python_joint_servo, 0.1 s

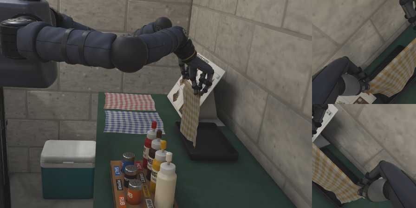R joints 92 32 -89 93 60 -66 55, 639 -82 259, 5 2 -100, 98 21 6, 0, tips 14 37 126, 24 51 126, 4 52 127, -11 43 56, -22 42 51. L joints 64 28 -49 95 42 -86 35, 636 121 258, 5 -2 -100, -98 20 -5, 0, tips 14 -41 126, 21 -55 127, 4 -52 127, -12 -47 122, -28 -49 109. Torso joints 787. Base. Camera 300 -1231 605, 15 93 -33, 99 -13 9
right.servo_j([1.604, 0.557, -1.555, 1.618, 1.045, -1.153, 0.960])
right.gripper.move(0.000)
right.move_thumb(0.014, 0.037, 0.126)
right.move_index(0.024, 0.051, 0.126)
right.move_middle(0.004, 0.052, 0.127)
right.move_ring(-0.011, 0.043, 0.056)
right.move_little(-0.022, 0.042, 0.051)
left.servo_j([1.119, 0.495, -0.849, 1.656, 0.740, -1.498, 0.619])
left.gripper.move(0.000)
left.move_thumb(0.014, -0.041, 0.126)
left.move_index(0.021, -0.055, 0.127)
left.move_middle(0.004, -0.052, 0.127)
left.move_ring(-0.012, -0.047, 0.122)
left.move_little(-0.028, -0.049, 0.109)
torso.move(0.787)
base.move(0.000, 0.000, 0.000)

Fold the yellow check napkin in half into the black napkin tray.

right.servo_j([1.607, 0.595, -1.549, 1.674, 1.045, -1.171, 0.973])
right.move_thumb(0.017, 0.064, 0.116)
right.move_index(0.020, 0.039, 0.121)
right.move_middle(0.005, 0.039, 0.120)
right.move_ring(-0.011, 0.044, 0.055)
right.move_little(-0.021, 0.041, 0.051)
left.servo_j([1.115, 0.495, -0.850, 1.701, 0.735, -1.531, 0.649])
left.move_thumb(0.018, -0.066, 0.116)
left.move_index(0.020, -0.040, 0.120)
left.move_middle(0.004, -0.044, 0.122)
